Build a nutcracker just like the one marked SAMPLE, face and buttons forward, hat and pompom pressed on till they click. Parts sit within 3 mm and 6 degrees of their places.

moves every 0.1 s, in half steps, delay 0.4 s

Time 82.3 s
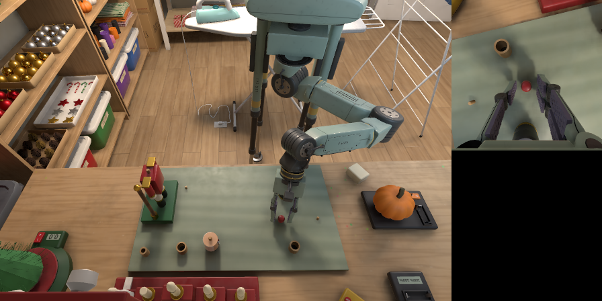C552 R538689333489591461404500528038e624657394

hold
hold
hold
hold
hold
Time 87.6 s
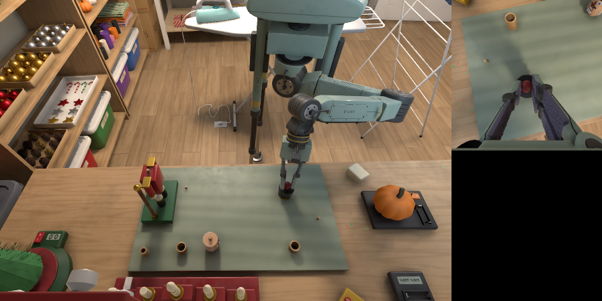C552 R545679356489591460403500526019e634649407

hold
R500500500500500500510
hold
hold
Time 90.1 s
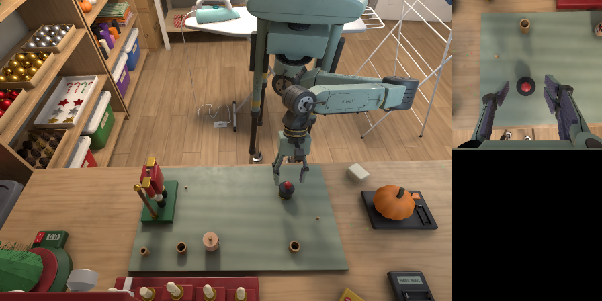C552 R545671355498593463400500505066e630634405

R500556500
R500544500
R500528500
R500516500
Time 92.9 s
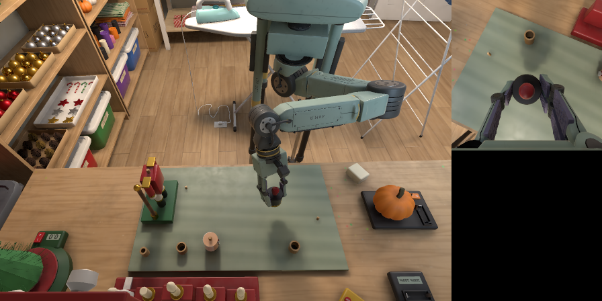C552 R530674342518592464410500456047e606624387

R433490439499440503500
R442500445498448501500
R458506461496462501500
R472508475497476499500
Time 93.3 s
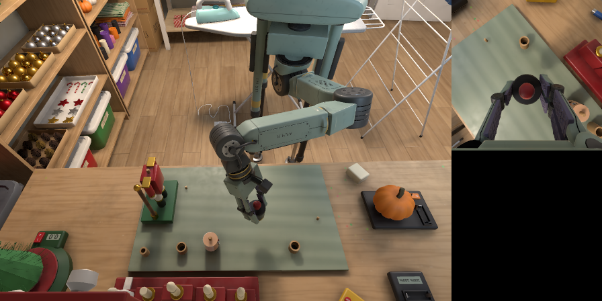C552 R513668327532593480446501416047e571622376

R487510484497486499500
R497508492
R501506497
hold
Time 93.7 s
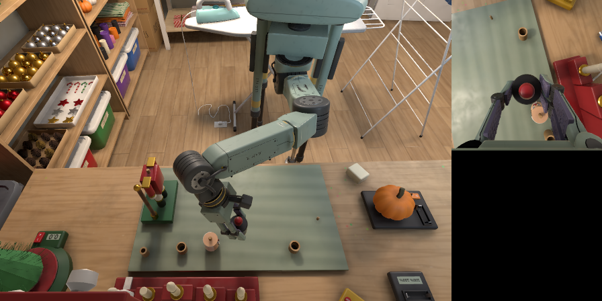C552 R502667317536593491476501403047e553625374

hold
hold
hold
hold
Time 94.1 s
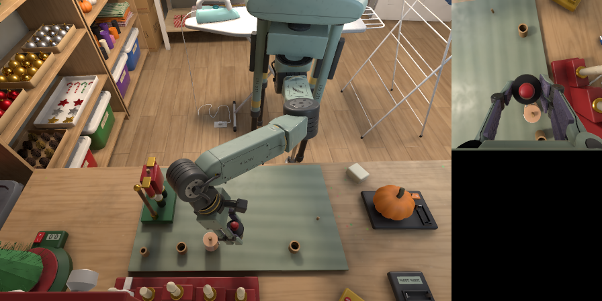C552 R501669315537593492482499402047e549627374

hold
R490496499500508500500
R478492500500518500500
R458494499500532500500
R444498499500542500500
R438504497500548500500
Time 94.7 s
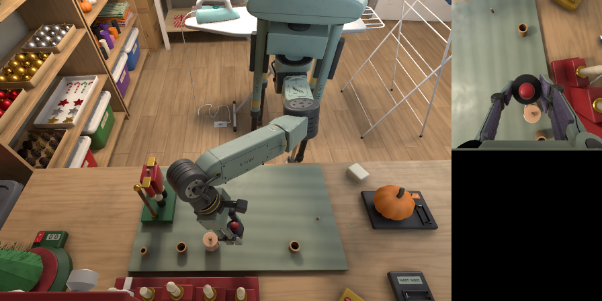C552 R500669315537593492480499402047e548627374

R441508498500546500500
R457512500500536500500
R474512500498522501500
R489510498499510503500
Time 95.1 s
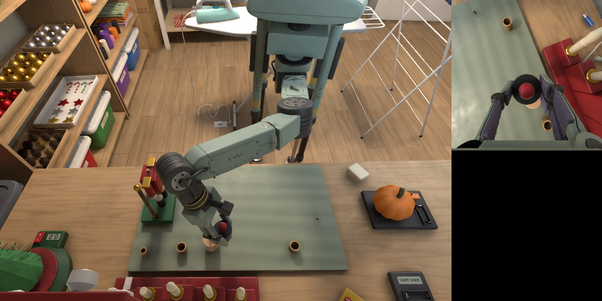C552 R490668315533593482453500412047e543626375

R497508499
hold
hold
hold
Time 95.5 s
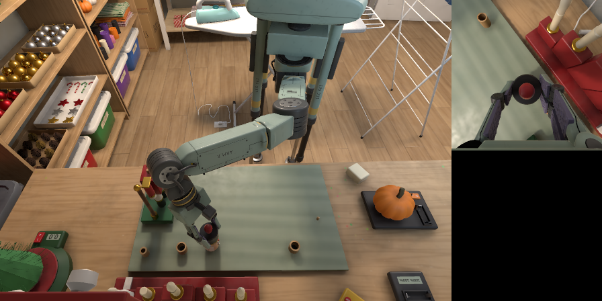C552 R483671315529593476438500422047e542627375

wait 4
R500500500
R500502500
R500504500
R500506500
R500508500
R500510500
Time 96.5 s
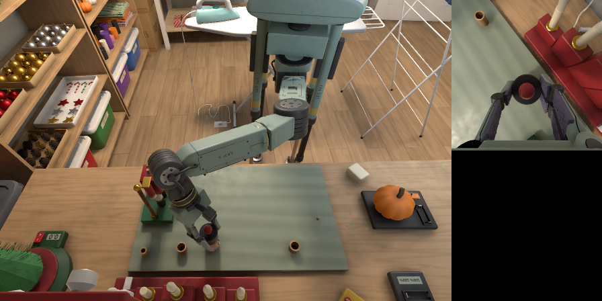C552 R483671315529593477438500422047e542627375

R500510500
R500508500
R500508500
R500508500
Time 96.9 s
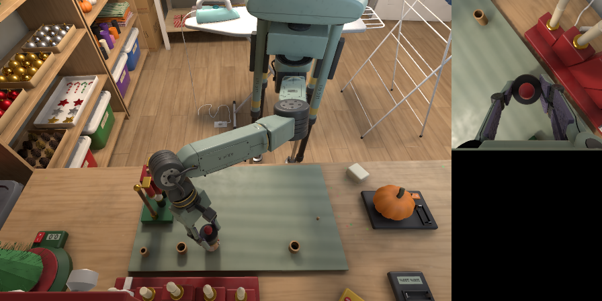C552 R483673315529593477438500422047e542628375

R500506500
R500504500
hold
hold
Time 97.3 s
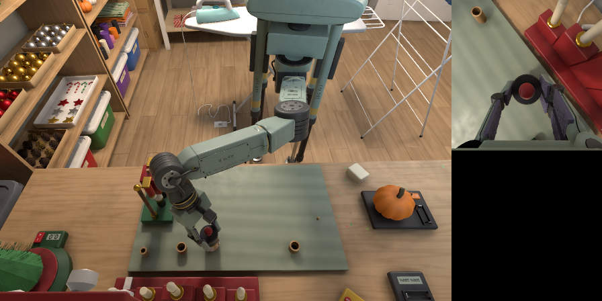C552 R483675315529593477438500422047e543629375

R500506500
R500508500
R502512499
R501514497
R501518497
R501520497
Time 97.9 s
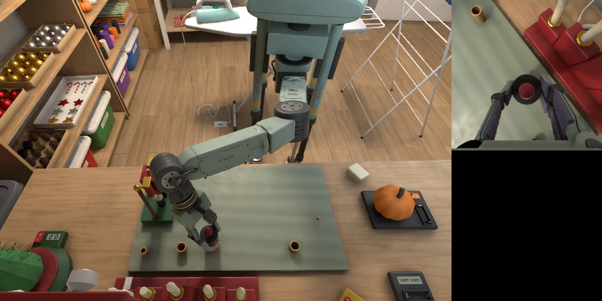C552 R483675315529593476438499422047e543629374

hold
hold
R501516497
R501510497
R500504500
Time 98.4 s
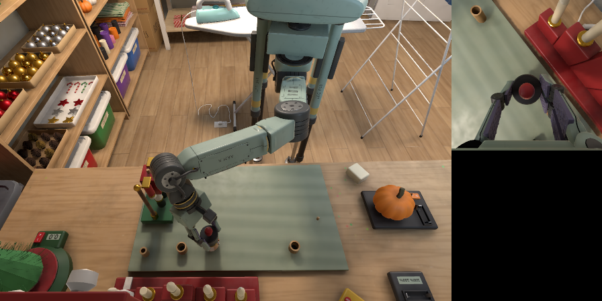C552 R483675315529593476438499422047e543629374

R500502500
R500500500
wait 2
R500486500500504500500
R497470502500510500500
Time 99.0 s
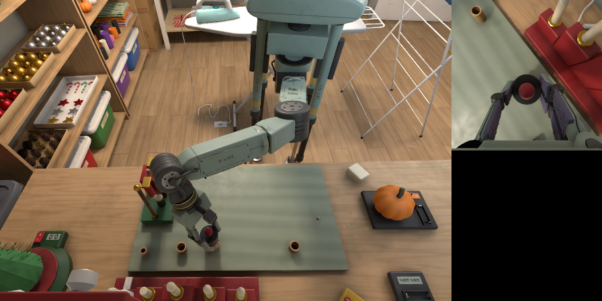C552 R483675315529593476438500422047e543629374

R491454508500526500500
R487446516499544498500
R483442521498556497500
R476440525496560498500
R475444528497562499500
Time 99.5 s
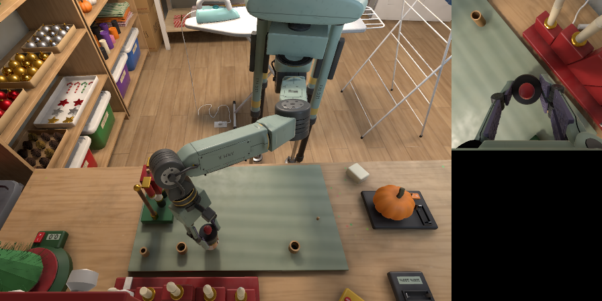C552 R483671315528593475433500425047e543627375

R475446528499562498500
R475448528500562500500
R474448529500564500500
R475448531498564501500e527508494
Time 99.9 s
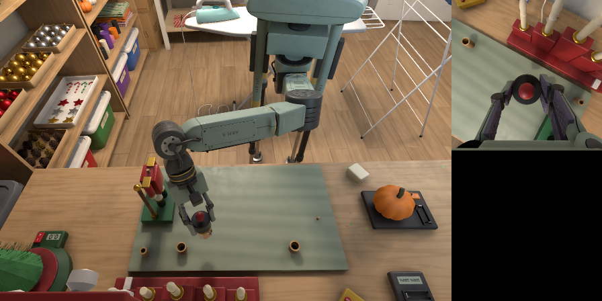C552 R478659320516592463409500459047e549620377

R473450532500562500500e517522489
R474454529500562500500e512516492
R474456529500562500500
R475456531500562500500
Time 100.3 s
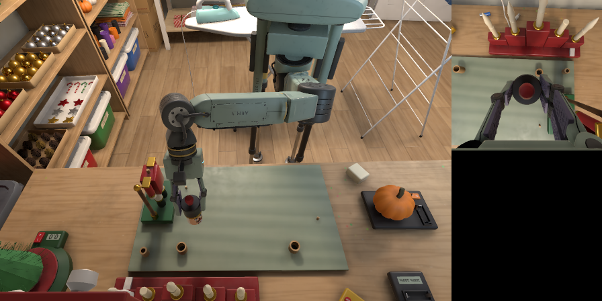C552 R473648326498591459400500504047e556616378

R473454532500564500500
R473456532500564500500
R472456533502564499500
R473458535502564499500
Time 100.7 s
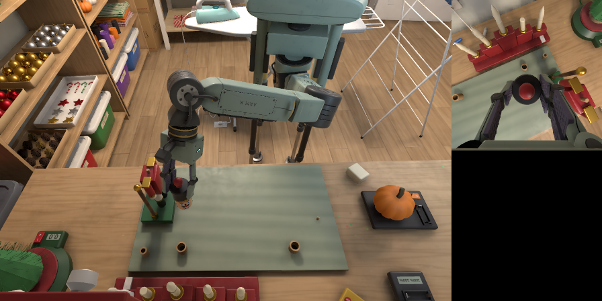C552 R467637334478591466416500554047e559618377

R474460534501564497500
R476466533501558497500
R478472529502552496500
R482482524501540497500
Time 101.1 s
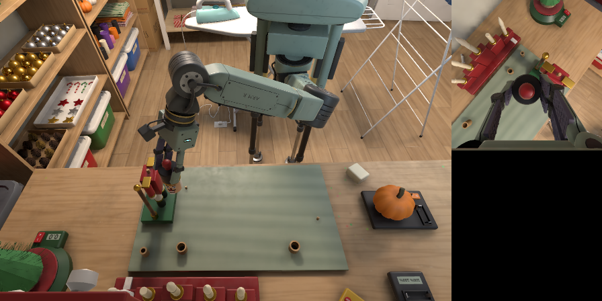C552 R461627341466592480449500586047e555618377

R488490515499526498500
R496498508500514500500
R498502504500508500500
hold
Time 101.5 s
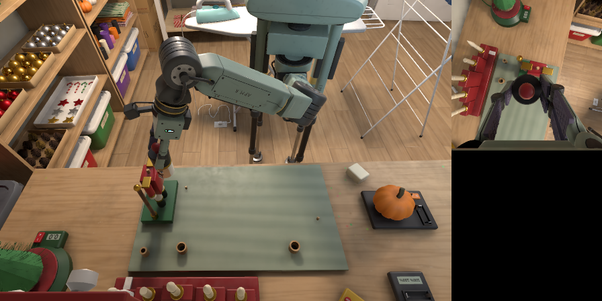C552 R457622346463593494482499598047e549617378

hold
hold
hold
hold
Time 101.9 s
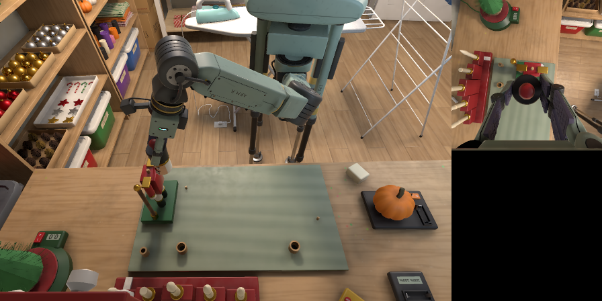C552 R455621348463593497492500600047e546617379

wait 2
R486496504
R471494507
R451498513
R441506515
R450512511
R468514506
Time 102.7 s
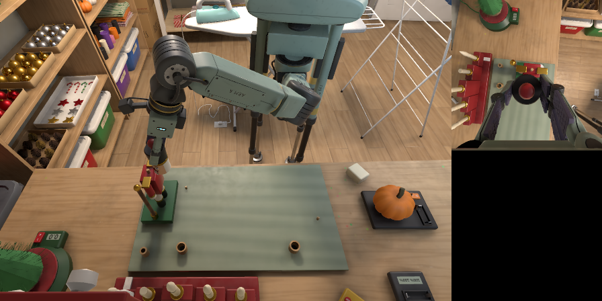C552 R454621348463593498492500600047e545617379

R488510503
R497506502
R500502500
hold
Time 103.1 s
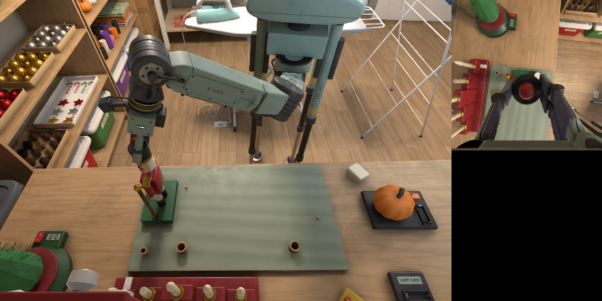C552 R443623351463593497492500600047e534616382

hold
hold
hold
hold
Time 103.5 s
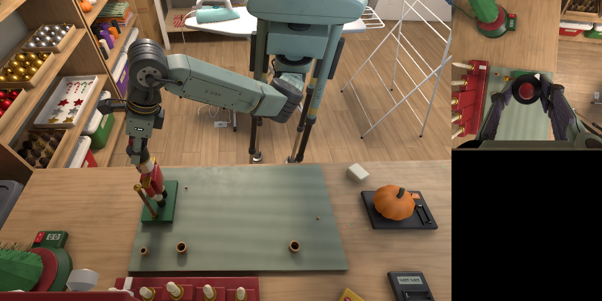C552 R442624351463593497492500600047e535616382

hold
R500500500
hold
R501504502
R501508502
R500510500
R500510500
R500510500
R500510500
R500512500
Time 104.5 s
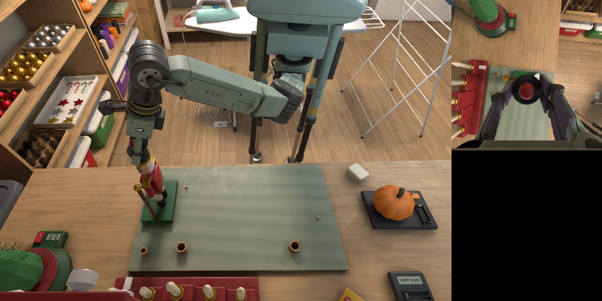C552 R442625351463593497492500600047e536617381

R500512500
R500508500
hold
hold
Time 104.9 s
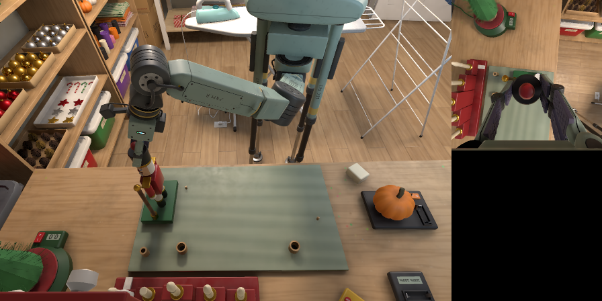C552 R442627351463593497492500600047e536618381

R500502500500500500510
hold
hold
hold
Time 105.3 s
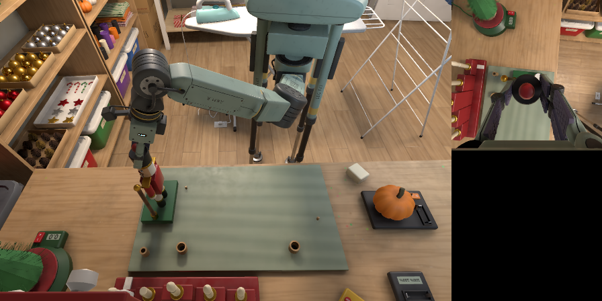C552 R442629351463593497492500600047e537619380

hold
hold
R513490501500500500535
R527476501
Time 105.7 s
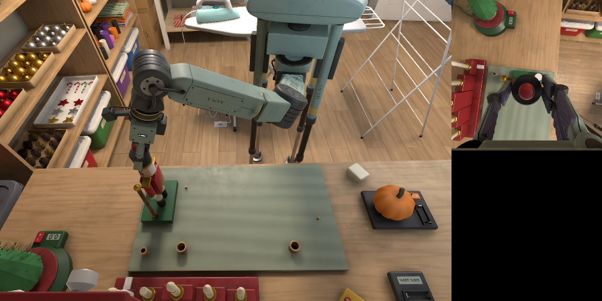C552 R442629351463593497492500600057e537619380

R547460502
R563448504
R571442506e542480501
R567444507
